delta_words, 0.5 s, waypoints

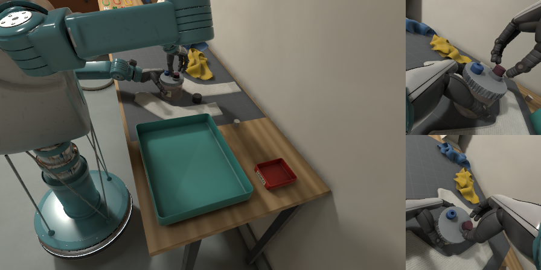R -53 472 830, 0 100 0, 55 0 84, 38, tips 15 22 124, 21 74 125, 4 75 125. L -72 557 845, 82 37 -44, -48 0 -88, 86, tips 16 6 125, 22 -94 125, 5 -96 125. Base. Camera 600, 8 70 71, 99 -11 0

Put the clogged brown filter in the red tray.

R down 10 open 3t500497500i500501501m500500501 L down 1 tipaway 0 close 15t499467502i499527499m500516499 B500500500
